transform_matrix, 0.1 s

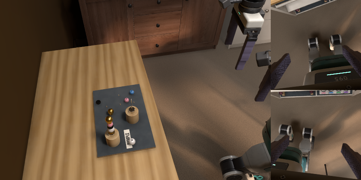R 312 -199 282, 1 0 -100, 0 -100 0, 128. L 293 75 280, 0 0 -100, 0 -100 0, 128. Base. Camera 630 458 807, 3 -68 -73, -100 -1 -4
right matrix: 1.000 -0.001 0.005 0.312 -0.001 -1.000 0.001 -0.199 0.005 -0.001 -1.000 0.282; gripper: 0.128
left matrix: 1.000 -0.001 0.005 0.293 -0.001 -1.000 0.000 0.075 0.005 0.000 -1.000 0.280; gripper: 0.128
base: 0.000 0.000 0.000

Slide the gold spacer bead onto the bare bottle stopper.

right matrix: 1.000 -0.001 0.001 0.315 -0.001 -1.000 0.001 -0.199 0.001 -0.001 -1.000 0.281
left matrix: 1.000 -0.001 0.000 0.296 -0.001 -1.000 0.000 0.075 0.000 0.000 -1.000 0.279
base: 0.035 0.001 0.029
